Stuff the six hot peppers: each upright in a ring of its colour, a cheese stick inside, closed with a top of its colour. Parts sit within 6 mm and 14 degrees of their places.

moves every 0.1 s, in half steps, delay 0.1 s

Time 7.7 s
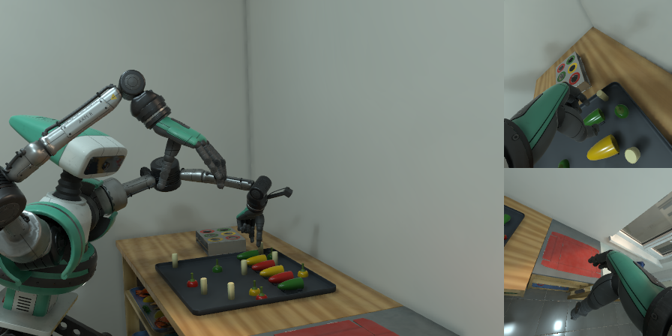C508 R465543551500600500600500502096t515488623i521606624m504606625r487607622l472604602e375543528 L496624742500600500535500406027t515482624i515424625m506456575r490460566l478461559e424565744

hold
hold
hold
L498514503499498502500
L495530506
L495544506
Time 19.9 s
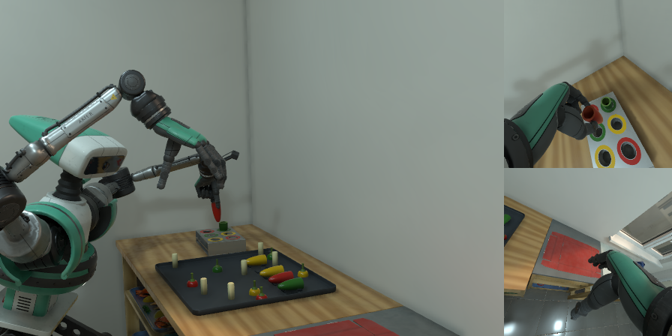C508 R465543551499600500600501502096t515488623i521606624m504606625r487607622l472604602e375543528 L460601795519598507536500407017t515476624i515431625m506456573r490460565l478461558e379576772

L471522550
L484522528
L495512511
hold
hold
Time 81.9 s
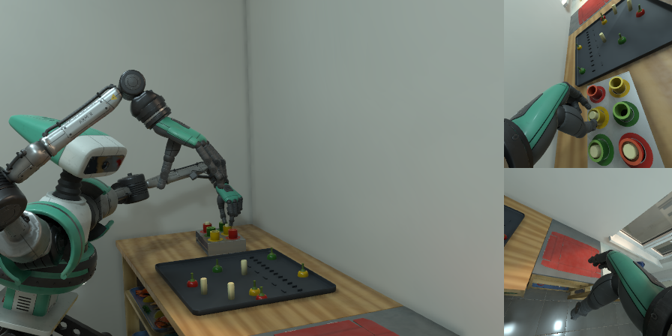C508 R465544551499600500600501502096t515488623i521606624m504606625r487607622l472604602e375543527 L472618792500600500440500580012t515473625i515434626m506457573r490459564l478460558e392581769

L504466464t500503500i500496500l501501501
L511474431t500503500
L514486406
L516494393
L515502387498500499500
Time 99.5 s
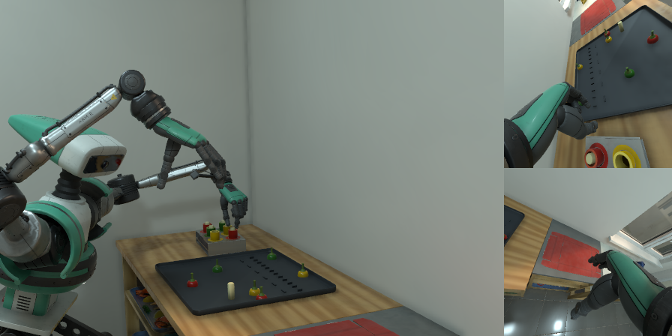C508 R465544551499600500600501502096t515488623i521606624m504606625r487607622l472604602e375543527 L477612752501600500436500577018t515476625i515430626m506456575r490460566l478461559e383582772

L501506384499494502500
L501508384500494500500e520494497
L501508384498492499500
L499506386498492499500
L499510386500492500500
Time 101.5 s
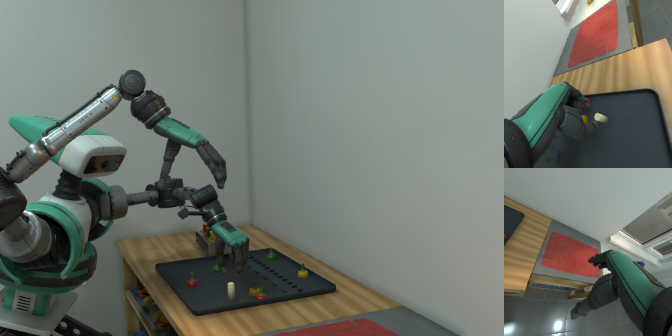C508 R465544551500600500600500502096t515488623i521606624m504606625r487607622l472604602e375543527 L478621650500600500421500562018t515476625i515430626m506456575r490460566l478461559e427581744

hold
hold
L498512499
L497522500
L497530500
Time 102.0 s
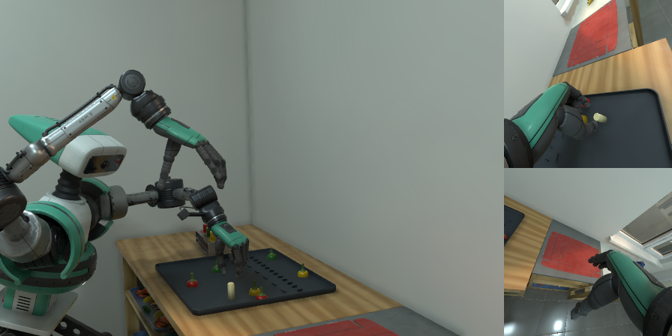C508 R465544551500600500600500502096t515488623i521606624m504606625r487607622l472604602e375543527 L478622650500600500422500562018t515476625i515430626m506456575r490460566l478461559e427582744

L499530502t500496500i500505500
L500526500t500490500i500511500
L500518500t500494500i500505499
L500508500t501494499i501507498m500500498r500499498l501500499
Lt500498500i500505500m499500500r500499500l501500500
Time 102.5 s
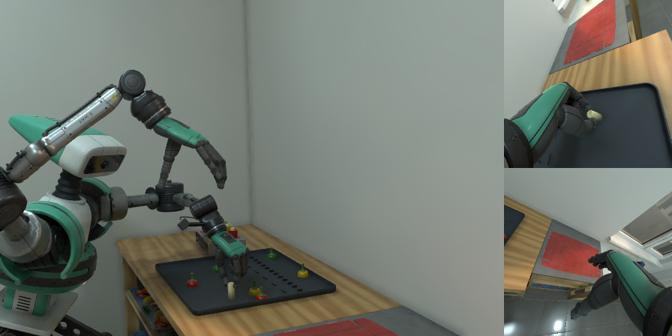C508 R465544551499600500600501502096t515488623i521606624m504606625r487607622l472604602e375543527 L478628650500600500422500562007t515469625i515438626m506456575r490460566l478461559e427585744

Lt500500499i500501500
Lt500496499i500503499m500500499r500500499
Lm500500497r500500497l500500498
Lt501493499i501504499
L500496500m500500497r500500497l500500497
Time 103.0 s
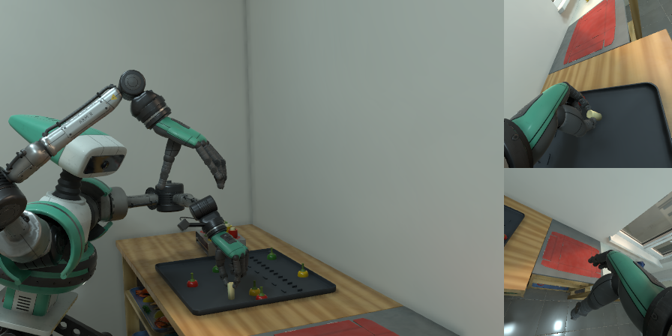C508 R465544551499600500600501502096t515488623i521606624m504606625r487607622l472604602e375543527 L478629650500600500422500562006t515469624i515439625m506456572r490459564l479461558e426585744

L499484502m500500497e499486502
L499472509t500496499i500505499l500499498
L494468538
L491472570
L488476595
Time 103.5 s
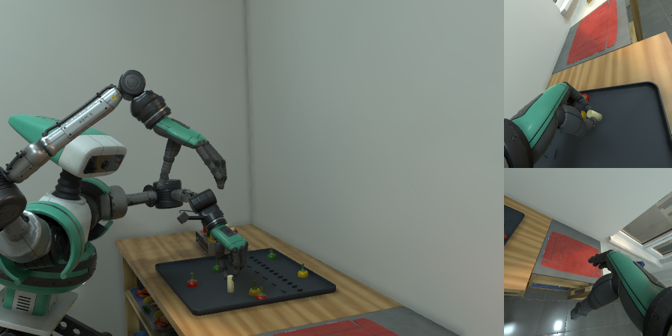C508 R465544550499600500600501502096t515488623i521606624m504606625r487607622l472604602e375543527 L477624654500600500421500562005t515468624i515439626m506456569r490459561l479460555e425582747

L485476605
L484476610
L484476610e416490557
L485476608
L487476609
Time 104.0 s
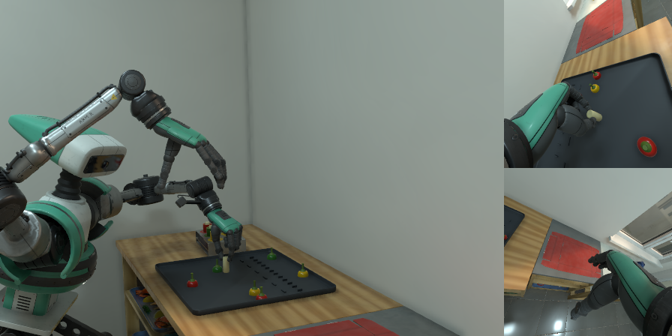C508 R465544551499600500600501502096t515488623i521606624m504606625r487607622l472604602e375543527 L474618679500600500421501562005t515468624i515439626m506456569r490459561l479460555e406582763

L486480611
L486480611
L486480611
L486480611
L484482610
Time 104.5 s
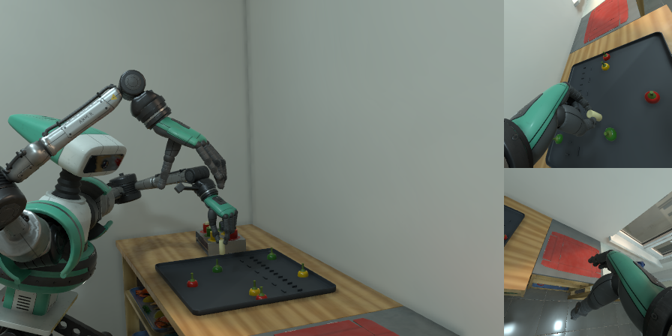C508 R465544551499600500600501502096t515488623i521606624m504606625r487607622l472604602e375543527 L470612709501600500421501562005t515468624i515439626m506456569r490459561l479460555e384581771

L486482611
L486484611
L486484611
L486486611
L486486611
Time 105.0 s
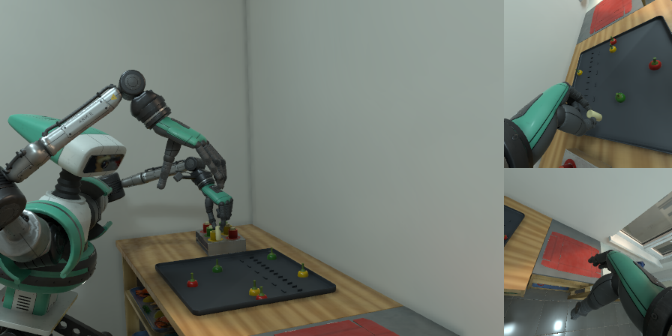C508 R465544551499600500600501502096t515488623i521606624m504606625r487607622l472604602e375543527 L466608738500600499421501562005t515468624i515439626m506456569r490459561l479460555e370580773

L486488611e479504502
L485492608e487506501
L487496599e496506502
L487496585
L491498560
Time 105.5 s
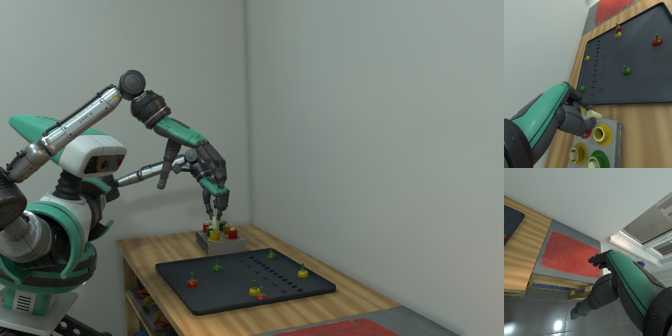C508 R465543551500600500600500502096t515488623i521606624m504606625r487607622l472604602e375543527 L462606765500600499421501562005t515468624i515439626m506456569r490459561l479460555e365581773

L494502538
L499502519
hold
hold
hold
hold
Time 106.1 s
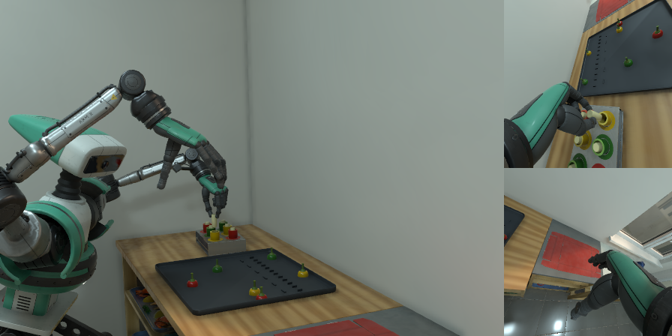C508 R465544551500600500600501502096t515488623i521606624m504606625r487607622l472604602e375543527 L461606772500600500421500562005t515468624i515439626m506456569r490459561l479460555e365581773

L500512500
L498526499
L498536499
L500538500
L502538501
L500532500t500497500m500500499r500499499
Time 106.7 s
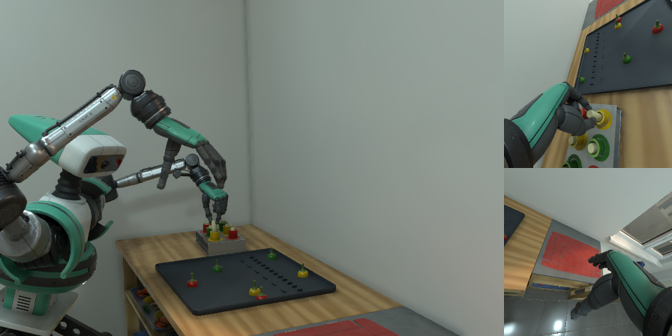C508 R465543551500600500600500502096t515488623i521606624m504606625r487607622l472604602e375543527 L461613772500600500421500562005t515468624i515439626m506456569r490459561l479460555e364581773

L500522500t500499500i500501500m500500499r500500499
L500510500t500501500i500499500m500500501r500500501
L500504500i500498500m500500501r500500501
Lt500502500i500498500
Lt500502500i499497500
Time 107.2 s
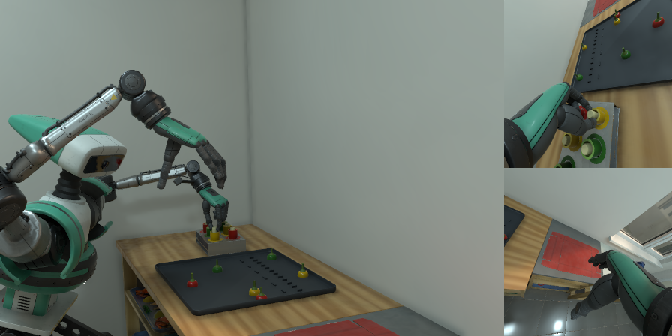C508 R465543551500600500600500502096t515488623i521606624m504606625r487607622l472604602e375543527 L461618772500600500421500562007t515470625i515438626m506456569r491459562l479460555e363581773

Lt500504500i499496500
Lt500502500i499496500m500500502r500501501l500500502
Li500497500r500500502
L500496500m500501503
L500484500m500500502r500500502l500500502
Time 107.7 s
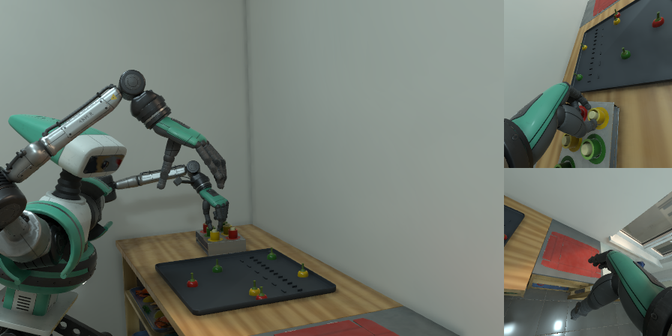C508 R465543551500600500600500502096t515488623i521606624m504606625r487607622l472604602e375543527 L461618772500600500421500562013t515473625i515434626m506456571r491460563l479460556e363581773

L505470496m500500502r499500502
L531466481500496500500
L562474463500492500500t501498500i500502500m500500501r500500502l500501502
L585494448502488501500t501494499i501506499m500500499r500501500l501501500
L594510442500486500500t500497500i500503500m500500501r500500501l501501501
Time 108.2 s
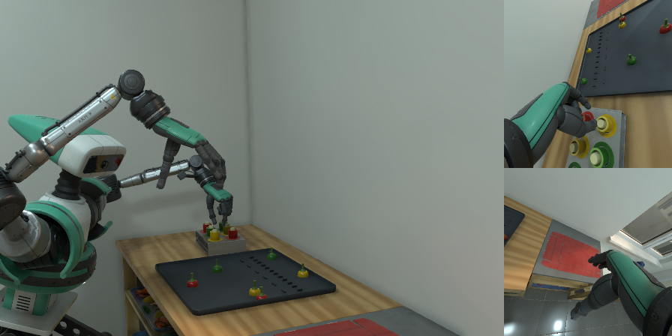C508 R464543551500600500600500502096t515488623i521606624m504606625r487607622l472604602e375543527 L467612768500600500420500560012t515472625i515433626m506456574r490459565l478460559e369581773

L598520440501484498500t500499500
L598524440501482498500
L598528440501482498500e583502479
L597530442501484498500e579500473
L588528448501486498500e576500471
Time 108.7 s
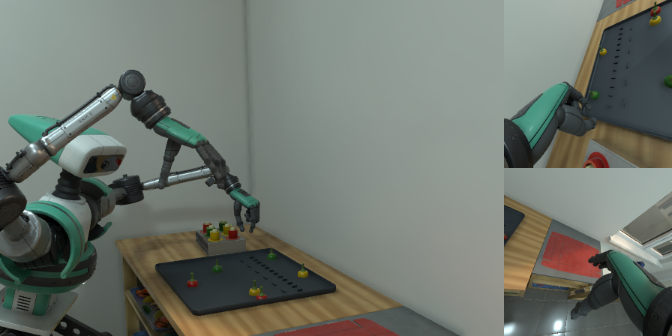C508 R465543551500600500600500502096t515488623i521606624m504606625r487607622l472604602e375543527 L491617754499600500412499548008t515470625i515436626m506456574r490460566l479461560e389582770

L575526455501488498500e566504471
L555516468500492497500e547502477
L535508479500496497500
L516502492
L504502498501498498500
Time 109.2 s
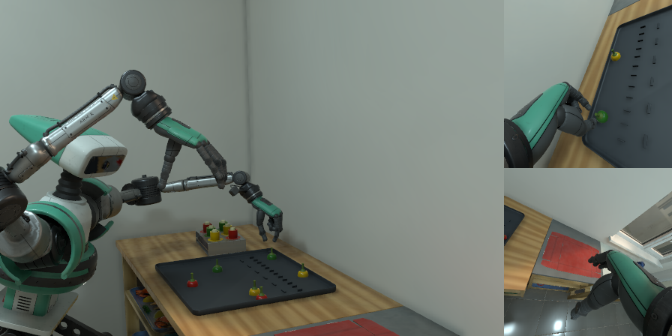C508 R465543551500600500600500502096t515488623i521606624m504606625r487607622l472604602e375543527 L509622744500600500409500541008t515470625i515436626m506456574r490460566l479461560e404582764

hold
hold
hold
L500512500
L502524501499500502500
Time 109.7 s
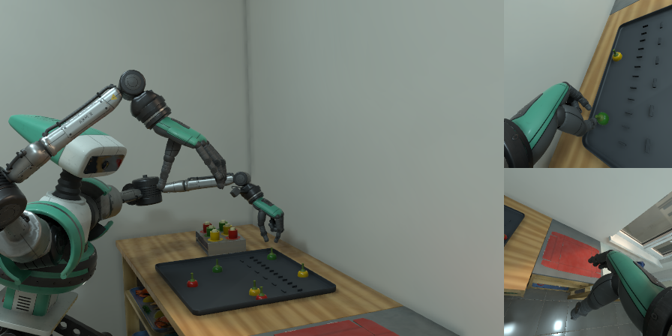C508 R465544551499600500600501502096t515488623i521606624m504606625r487607622l472604602e375543527 L509623744501600501408500540008t515470625i515436626m506456574r490460566l479461560e405582763

L500534503
L502534501t500497500i500505500
L500528500t500495500i501507500
L500518500t500495500i501507500
L499508502t500495500
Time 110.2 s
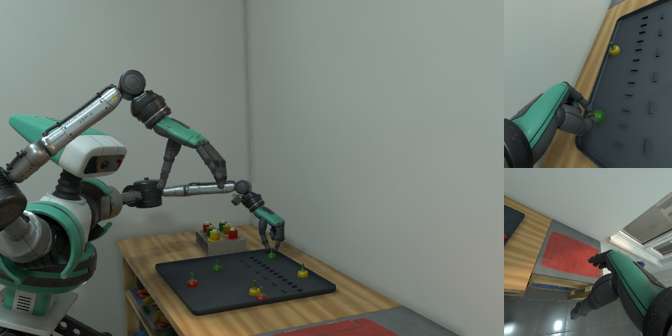C508 R465544551499600500600501502096t515488623i521606624m504606625r487607622l472604602e375543527 L510630744500600500408500540003t515467625i516441626m506456574r490460566l479461560e405585763

L499502502t500496499i501506498m500500499r500500499l500500499
Lt500498500i500501500m499500500r500501500l500501500
Lt500498500m500501500r500501500l500501500
Lm500500501r500500501l500500501
Li500501499r500499500
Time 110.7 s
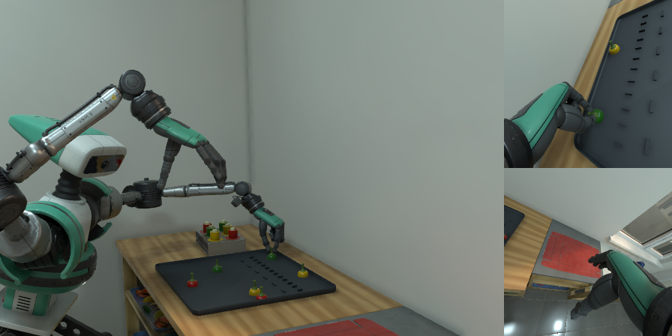C508 R465543551500600500600500502096t515488623i521606624m504606625r487607622l472604602e375543527 L510631744500600500408500540000t515463625i516443626m506457574r490461566l479462560e405585763

Li500500499
L500498500t500496499i500504499m500500499
L499484502t500494498i501507498m500500497r500500498l500500498
L495470506r500500497
L479460529m500500497l501500497
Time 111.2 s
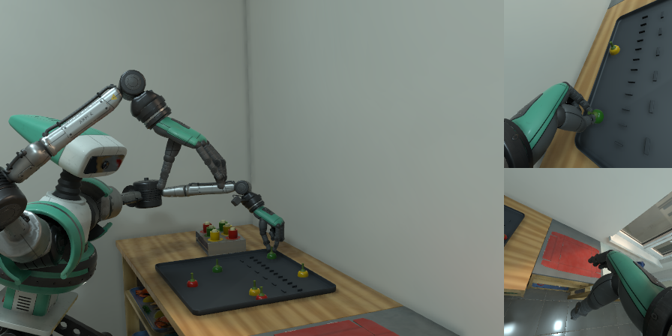C508 R465544551499600500600501502096t515488623i521606624m504606625r487607622l472604602e375543527 L509629744500600500408500540000t515462625i516444626m506456573r490460565l478461559e405585763

L462458556m500500497r500500497
L447456580m500500497l501499498
L441454588i501505499r500499498l500499498
L441454591
L441456591
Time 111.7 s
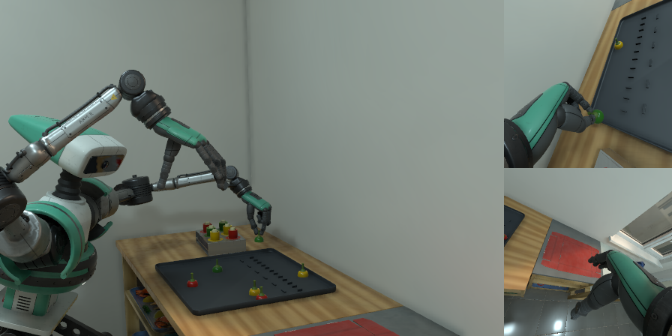C508 R465543551499600500600501502096t515488623i521606624m504606625r487607622l472604602e375543527 L498619761500600500408500540000t515462624i516444626m506456569r490459562l479460556e395583768

L438458591
L437458593
L439462594
L439466594
L438470596
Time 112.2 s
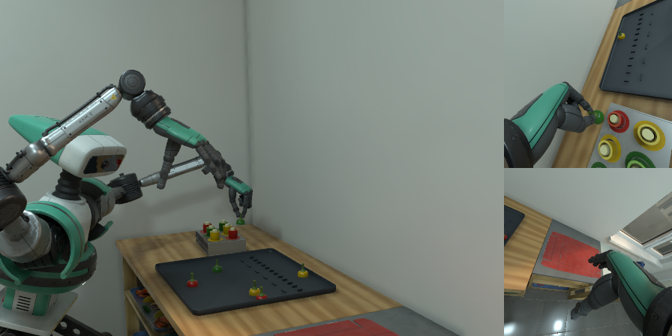C508 R465543551500600500600500502096t515488623i521606624m504606625r487607622l472604602e375543527 L482608784500600500408500540000t515462624i516444626m506456569r490459561l479460555e385581771

L437476593
L443490585500498500500
L453504572
L467514548
L483518527
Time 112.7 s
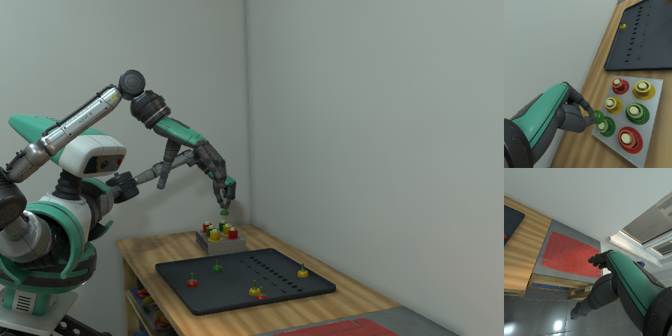C508 R465543551500600500600500502096t515488623i521606624m504606625r487607622l472604602e375543527 L468605805500600500408501539000t515462624i516444626m506456569r490459561l479460555e382580772

L493514510
hold
hold
Lt502495499m500500499r500500499
hold
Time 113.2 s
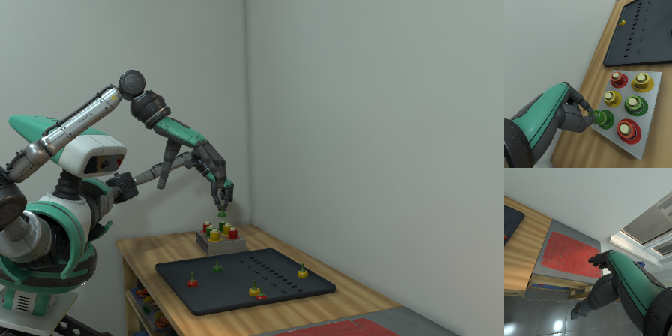C508 R465543551500600500600500502096t515488623i521606624m504606625r487607622l472604602e375543527 L467608807500600500408500539000t515462624i516444626m506456569r490459561l479460555e381580772

hold
L500510500497502490500
L499520502493502482500
L496524502495500486500
L499518502498500493500t500496499i500504499
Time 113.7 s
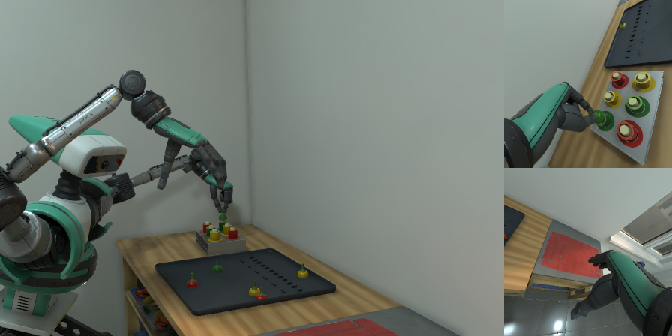C508 R465544551499600500600501502096t515488623i521606624m504606625r487607622l472604602e375543527 L467610807507600497409508540000t516462625i516444626m506456568r490459561l479460555e379581772

L500512500t500499500i500501500
L500508500t500501500i500499500
Lt500501500i500499500
Lt500502500i500498500
Lt500503500i500497500
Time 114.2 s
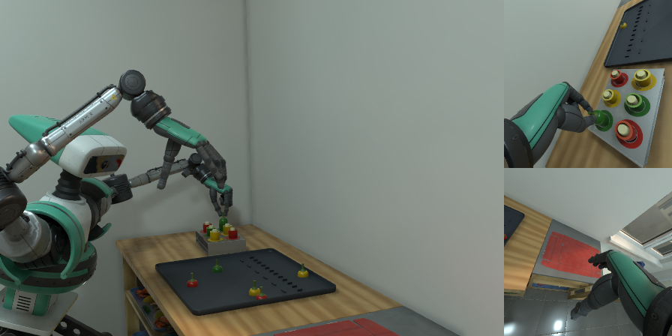C508 R465544551499600500600501502096t515488623i521606624m504606625r487607622l472604602e375543527 L467613807509600497409509540000t516464625i516443626m506456568r490459561l479460555e377581772

Lt500505500i499494500m500500501r500500501l500500501
Li499496499m500500502r500500502l500500502
Lt500502499m500501504r500501504
Ll500500502
L500496500m500500503r500500502l500500502
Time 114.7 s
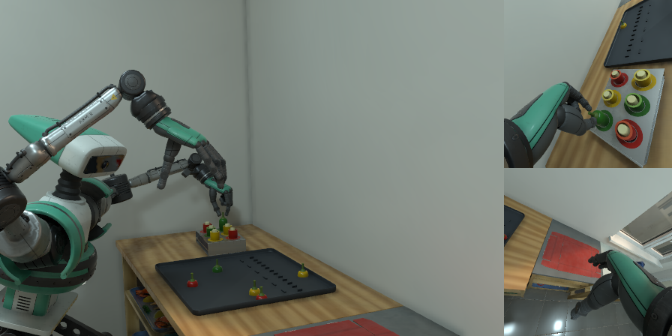C508 R465544551499600500600501502096t515488623i521606624m504606625r487607622l472604602e375543527 L467613807509600497409509540005t515468624i515439625m506457571r490460563l478460557e376581772

L500484500m500500502r500500502
L499470494t500502500i500498500
L495470466500506500500m500500501l500501501
L490478433502514501500i500499500
L485492405502520501500l501501501
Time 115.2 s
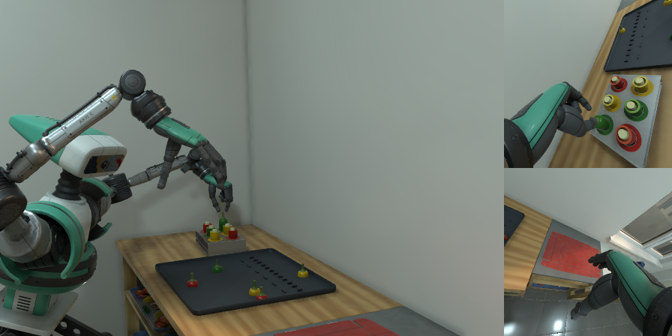C508 R465544551499600500600501502096t515488623i521606624m504606625r487607622l472604602e375543527 L466608803509600497410509542008t515470624i515437625m506457574r490460566l478461559e376581773

L483502391502522501500
L481510384500526503500
L482514383500528503500
L483516381500528503500
L483516381500528503500
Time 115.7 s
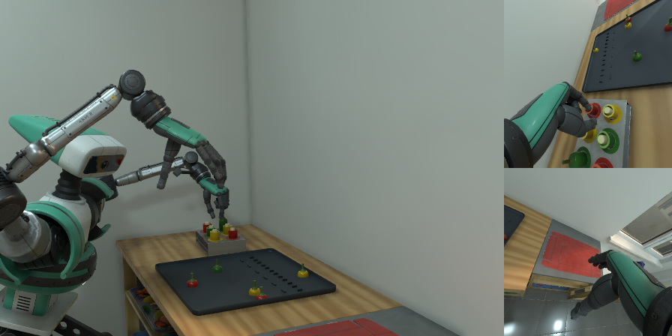C508 R465543551499600500600501502096t515488623i521606624m504606625r487607622l472604602e375543527 L462609775506600498421507560008t515470624i515437625m506457574r490460566l479461560e364580773

L482516383502530501500
L483516384500530500500e497506500
L483516384499530502500
L483516384500530503500
L483516384500532503500
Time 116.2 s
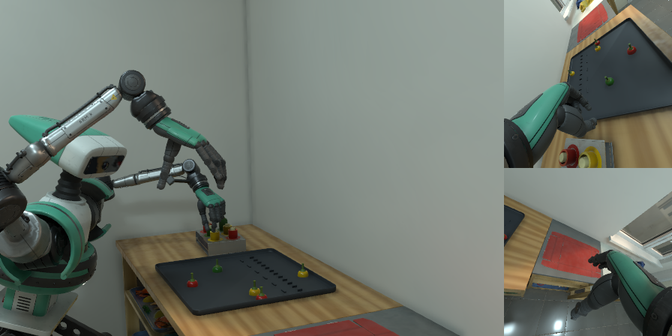C508 R465544551499600500600501502096t515488623i521606624m504606625r487607622l472604602e375544527 L458613745504600497439505579008t515470624i515437625m506457574r490460566l479461560e361580773

L483516384502530501500
L483516384502530501500
L482518383502530501500
L483518384500528503500
L483518384500528503500
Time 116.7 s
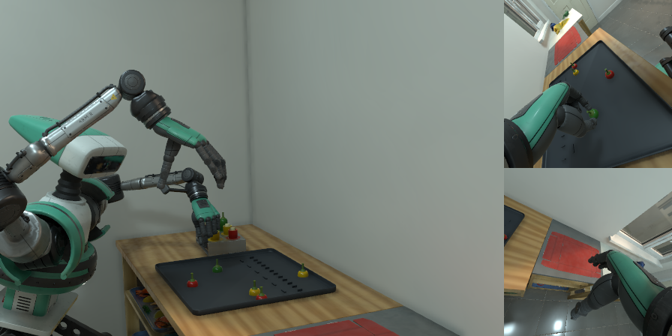C508 R465543551500600500600500502096t515488623i521606624m504606625r487607622l472604602e375543527 L454618716502600499462502592008t515470624i515437625m506457574r490460566l479461560e369581773

L483516384500528503500
L482514385502526501500e578508485
L484512397500522500500e573504481
L486510411500518500500
L490508436500512500500
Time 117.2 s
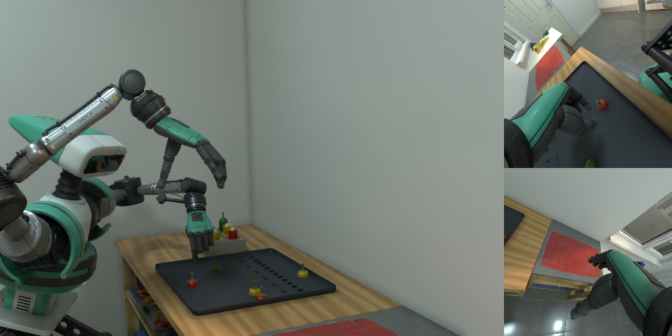C508 R465544551500600500600500502096t515488623i521606624m504606625r487607622l472604602e375543527 L450622688500600500483500599008t515470624i515437625m506457574r490460566l479461560e388583770

L492504460500508500500
L496502482
hold
hold
hold
hold
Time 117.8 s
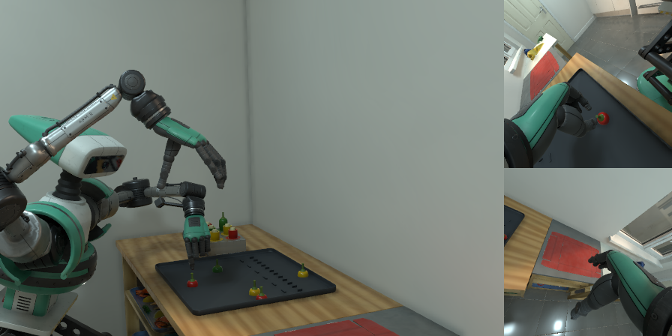C508 R465543551500600500600500502096t515488623i521606624m504606625r487607622l472604602e375543527 L449623680500600500488500599008t515470624i515437625m506457574r490460566l479461560e395585768

L500510500
L497522500
L497532500
L500532500t500498500i500502500
L500526500499502502500t499496500i500504500
L500518500i500505500
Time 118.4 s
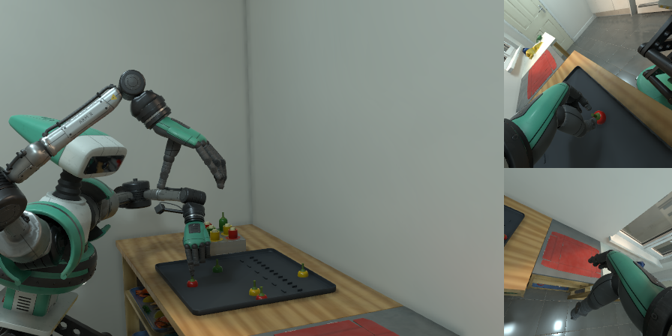C508 R465543551500600500600500502096t515488623i521606624m504606625r487607622l472604602e375543527 L449629680500600500488500599008t515470624i515437625m506457574r490460566l479461560e395586768

L500510500500500500500t500497500i501505500
Lt500497500
Lt500497500i500502500
Lt500501500
Lt500497499i500505499m500500499r500500499l500500499
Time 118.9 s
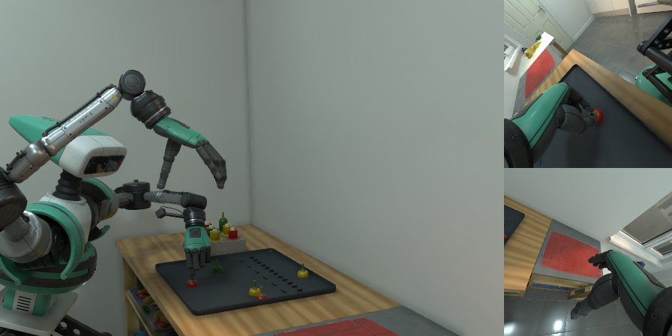C508 R465543551500600500600500502096t515488623i521606624m504606625r487607622l472604602e375543527 L449631680500600500488500599000t515465624i516443625m506457574r490460566l479461560e395587768

Lm500500497r500500497l500500498
Ll500500497
Lm500500497r500500497
Lt501496499m500500497r500499498l500499498
Lr500499498l500499498
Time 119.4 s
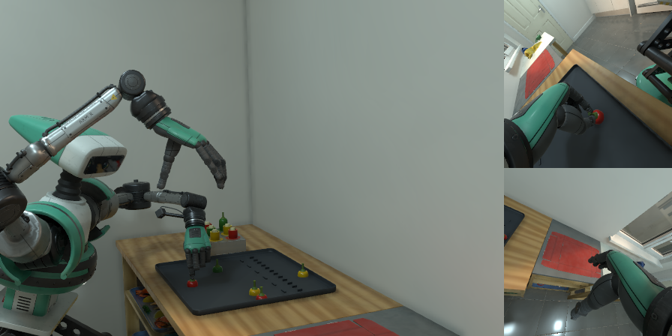C508 R465544551499600500600501502096t515488623i521606624m504606625r487607622l472604602e375543527 L449631680500600500488500599000t515465624i516445625m506457571r490460563l479461557e395587768

hold
hold
L499484502
L500472510500498500500
L502466538500494500500
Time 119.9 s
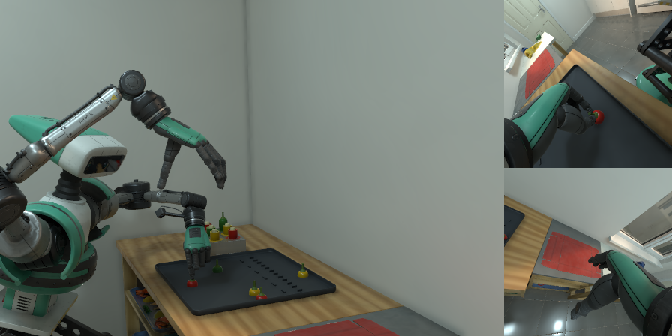C508 R465544551499600500600501502096t515488623i521606624m504606625r487607622l472604602e375543527 L449630680500600500488500599000t515464624i516445625m507457569r491459561l479460555e395587768

L501470570500490500500
L502470596500484500500
L504470607500482500500
L504470610500480500500
L504470610500480500500
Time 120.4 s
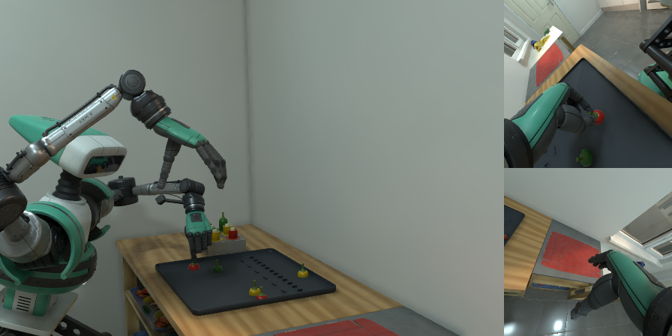C508 R465543551500600500600500502096t515488623i521606624m504606625r487607622l472604602e375543527 L449622698500600499478501598000t515464624i516445625m507457569r491459561l479460555e380583772

L504472610502480501500
L503472611502480501500
L505474612500478500500
L505474612500478500500
L504474610502478501500e471500499
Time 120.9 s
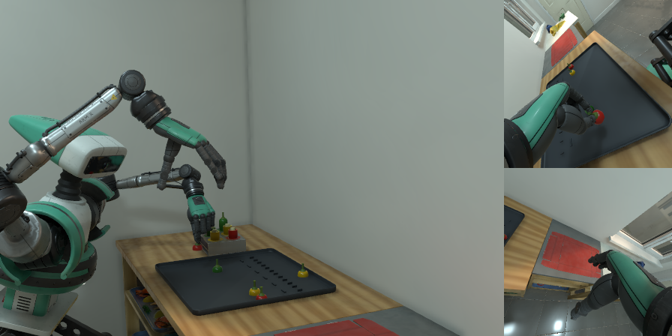C508 R465544551499600500600501502096t515488623i521606624m504606625r487607622l472604602e375543527 L450615726501600499461501592000t515464624i516445625m507457569r491459561l479460555e364580773

L504474610502478501500e481502499
L504476610502478501500e488502499
L503478611500478500500
L505478612500478500500
L505480612502478501500
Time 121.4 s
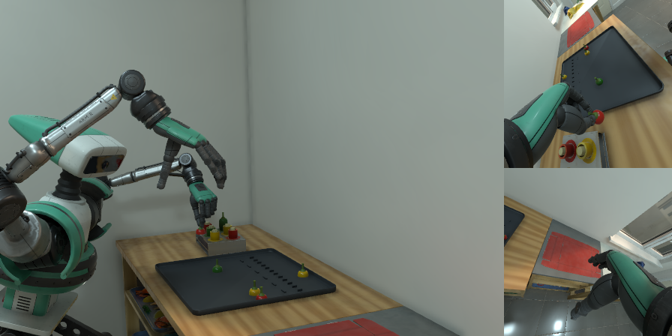C508 R465544551500600500600500502096t515488623i521606624m504606625r487607622l472604602e375543527 L451609755500600499443501582000t515464624i516445625m507457569r491459561l479460555e359580772

L505482612502478501500
L505484612503478500500
L505488612503480500500
L504494610502482501500
L504504600502484501500
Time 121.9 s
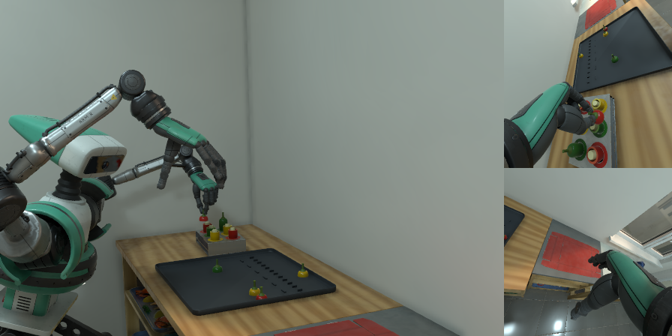C508 R465543551500600500600500502096t515488623i521606624m504606625r487607622l472604602e375543527 L452605784500600499429501570000t515464624i516445625m507457569r491459561l479460555e363579773

L506512584503486500500
L503516557503490500500
L502516531
L501512513500498500500
L502504504500498500500
